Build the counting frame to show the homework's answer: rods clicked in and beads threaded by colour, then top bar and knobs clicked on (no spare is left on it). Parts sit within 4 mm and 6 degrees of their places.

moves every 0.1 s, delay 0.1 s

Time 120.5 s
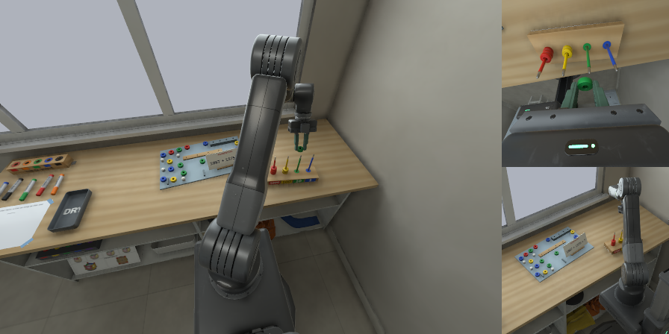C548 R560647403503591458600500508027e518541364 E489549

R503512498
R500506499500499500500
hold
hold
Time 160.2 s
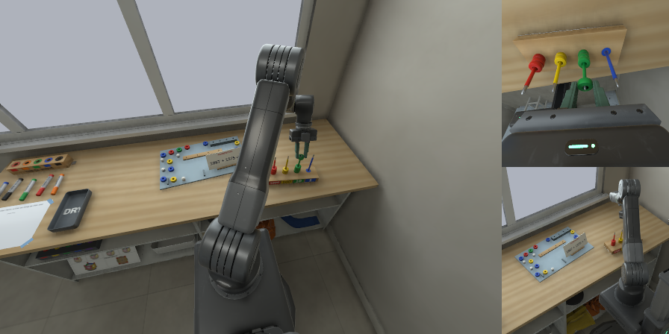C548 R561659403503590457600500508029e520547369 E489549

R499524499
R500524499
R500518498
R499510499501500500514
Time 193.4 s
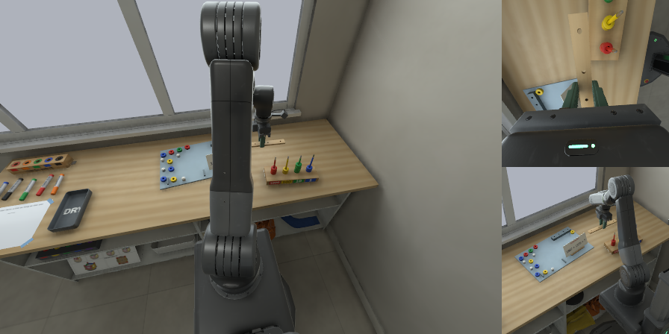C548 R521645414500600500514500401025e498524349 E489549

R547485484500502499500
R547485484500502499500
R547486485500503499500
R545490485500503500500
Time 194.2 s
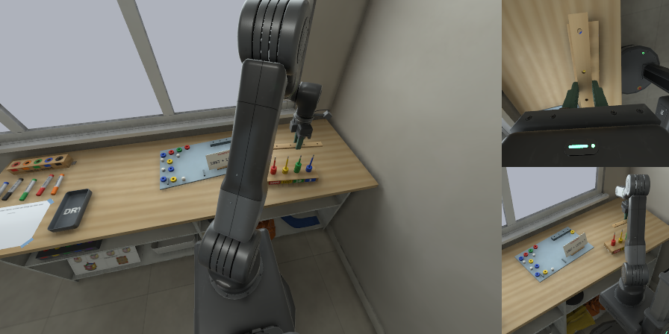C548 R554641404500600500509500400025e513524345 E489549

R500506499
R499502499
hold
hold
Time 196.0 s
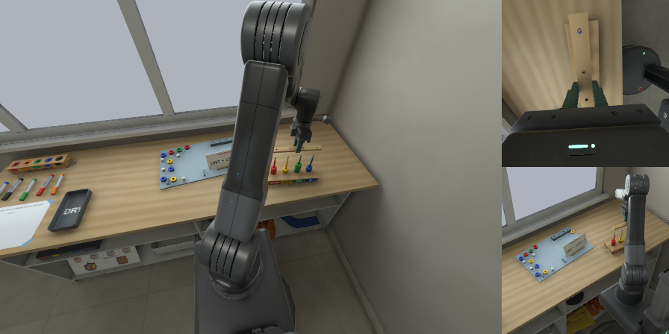C548 R554645404500600500508500400025e514525346 E489549

R499515499
R499514499
R499512499
R499508499
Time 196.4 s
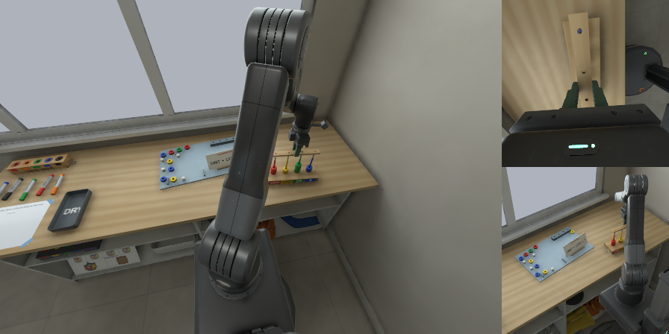C548 R554651404500600500508500400025e515528350 E489549

R500505499
R499504499
R499505499
R499506499
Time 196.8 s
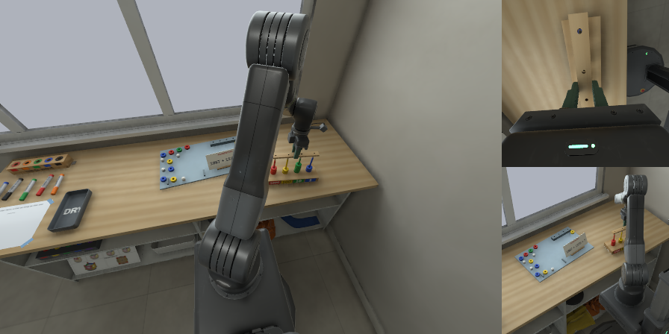C548 R554654404500600500508500400025e515529351 E489549

R500507499
R500508499
R499508499
R499506499
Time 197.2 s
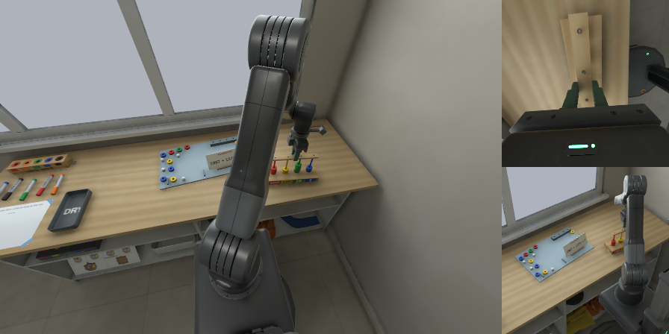C548 R554658404500600500508500400025e516531353 E489549

R499504499
hold
hold
R499502499500500500517
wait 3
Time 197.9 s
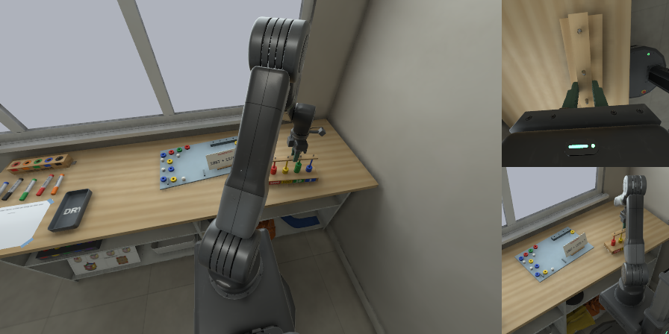C548 R554658404501600500508500400025e516531354 E489549

hold
hold
R499494498
R498487498
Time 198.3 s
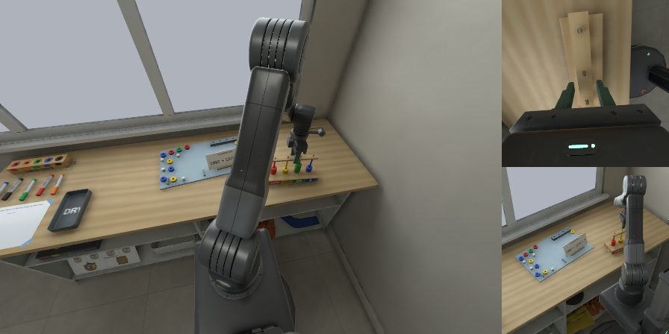C548 R554659404500600500508500400042e516531354 E489549

R490480498500497500490
R476476498500492500500
R463481496500488500500
R453494496500485500500
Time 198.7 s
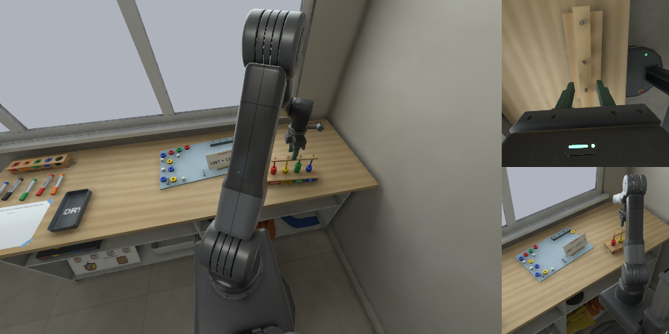C548 R546651403501600500516500401042e509525348 E489549

R448505496500483500500
R447508496500482500500
R447508496500482501500
R447508495500482501500
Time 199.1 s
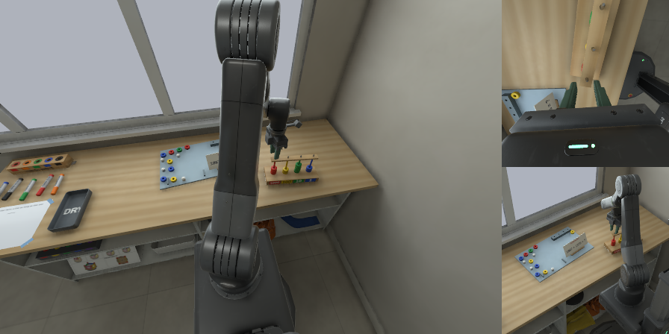C548 R524653402501600500541499409032e498523347 E489549

R447508495500482500500
R447507496500482500500
R447507496500483501500
R447508495500483501500
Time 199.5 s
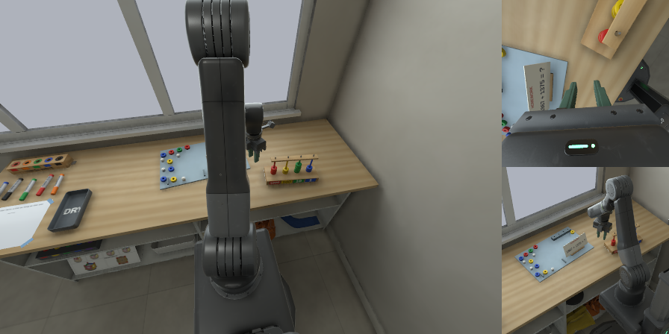C548 R501656401501600500565499424032e486523347 E489549

R447508496500482501500
R447508496500482501500
R448508495500482501500
R448508495500483500500
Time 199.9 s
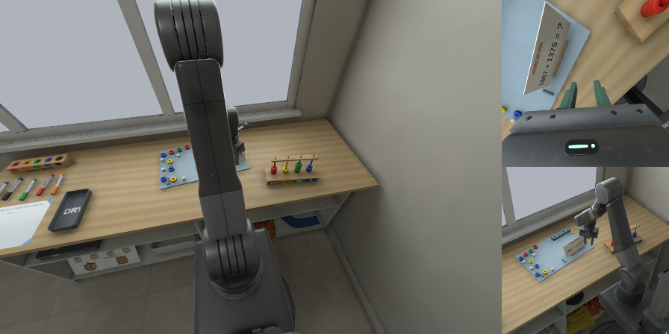C548 R477660399501600500583499444032e473525347 E489549

R448508496500483500500
R447507496500482501500
R448508496500482501500
R448508496500482501500
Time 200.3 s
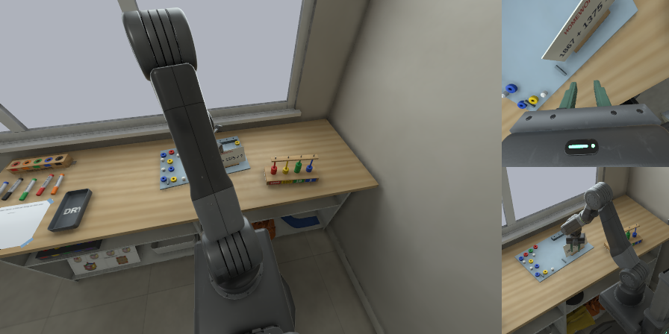C548 R454664397501600500595499469032e460528347 E489549

R448508496500483501500
R448507496500483501500
R452512496500484501500
R459520496500486501500
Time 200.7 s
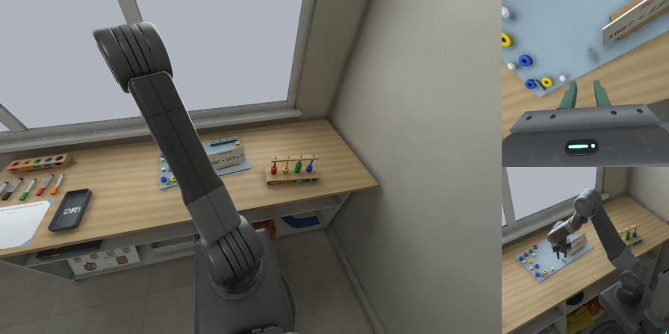C548 R430668396501600500600499495032e446534346 E489549

R472524497500490500500
R486523498500495500500
R496517499500498501500
R500509500
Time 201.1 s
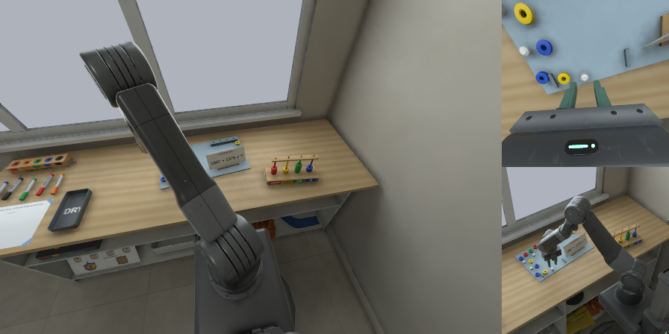C548 R420678395501600500600499508032e439542350 E489549

R501503500
hold
hold
R501499499
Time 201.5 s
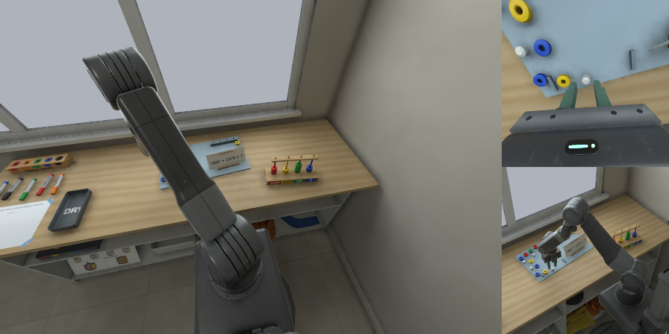C548 R420680395500600500600500508032e438543350 E489549

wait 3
R503499500
hold
hold
R501500499
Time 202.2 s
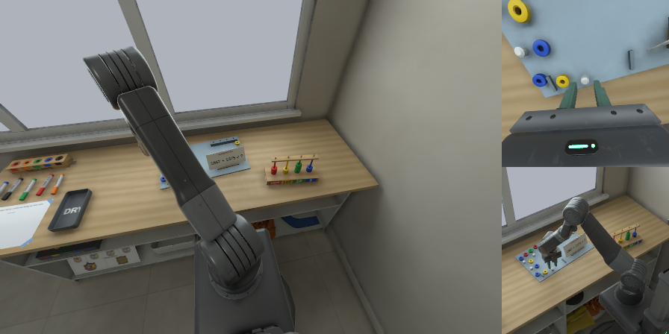C548 R420680396500600500600500508032e438543350 E489549

hold
R501500499
R500505499
R500511500
R501514500
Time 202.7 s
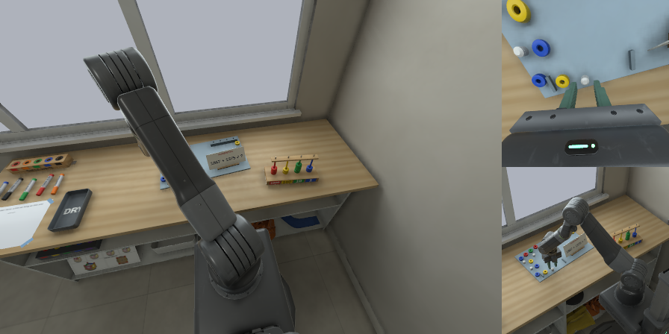C548 R420682395500600500600500508032e437544351 E489549

R501514499
R501510499
R501505500
hold
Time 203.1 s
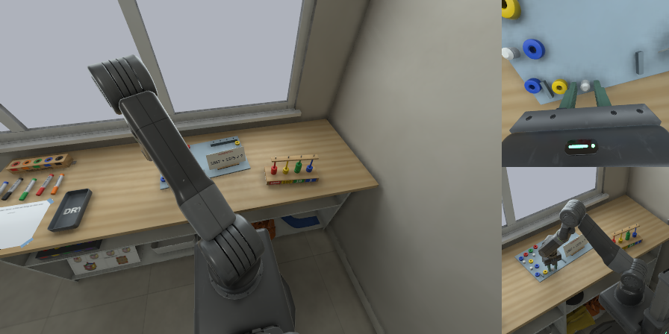C548 R420687395500600500600500508032e436548353 E489549

hold
R500499499501500500468
hold
R501499499
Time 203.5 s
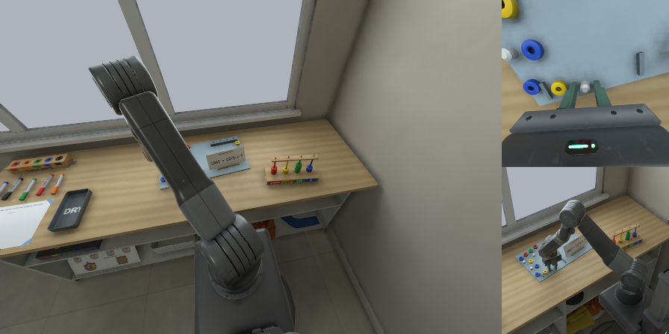C548 R420688395500600500600500508032e435548353 E489549

hold
hold
hold
hold
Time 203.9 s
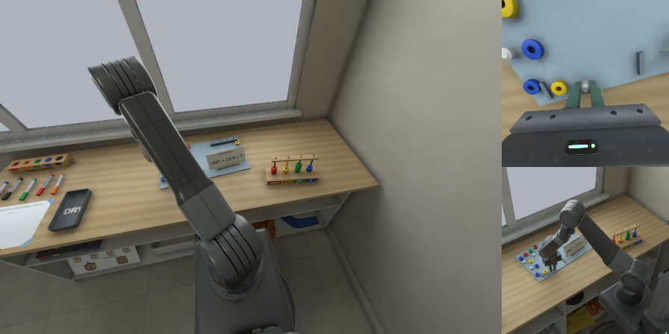C548 R420688395500600500600500508017e435548353 E489549

hold
R501492500
R504483500
R516475500
R529472500
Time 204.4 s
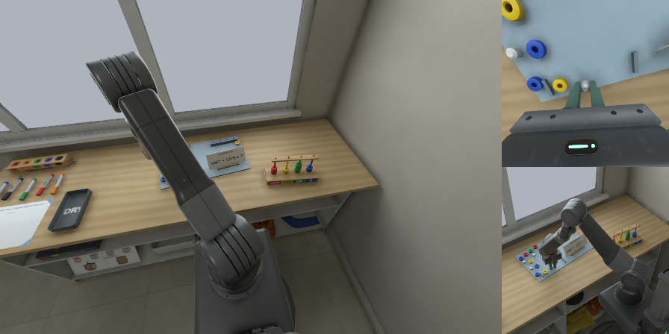C548 R423681396500600500600500508017e439543351 E489549

R541476502
R549482502
R552485502
R552485502
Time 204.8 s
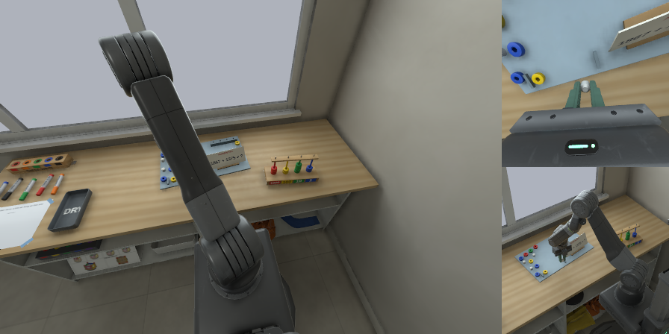C548 R443672397500600500600500508017e453534350 E489549

R552486502
R552486502
R552485503
R552485503
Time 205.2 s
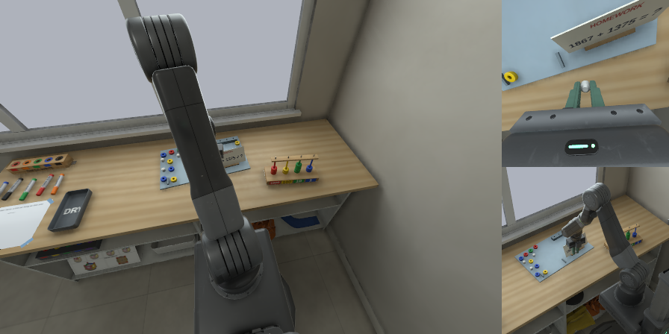C548 R465666398500600500600500508017e467528350 E489549

R552485502
R551485502
R551485502
R551485502
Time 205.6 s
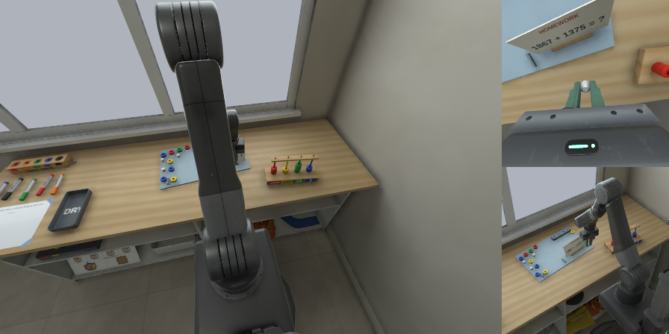C548 R488660399500600500600500508017e481524348 E489549

R552486502
R552485502
R551485502
R550486502
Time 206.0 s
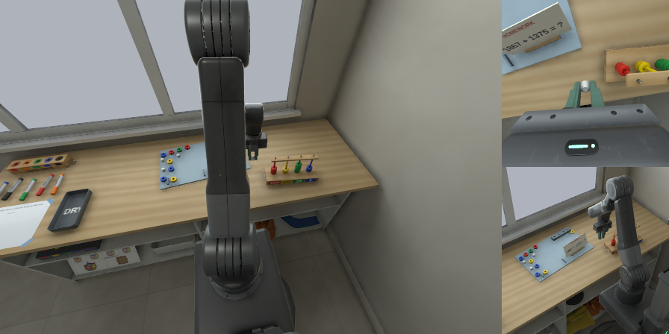C548 R511653400500600500600500508017e493522346 E489549

R548486502
R543488502
R531496501
R519504500
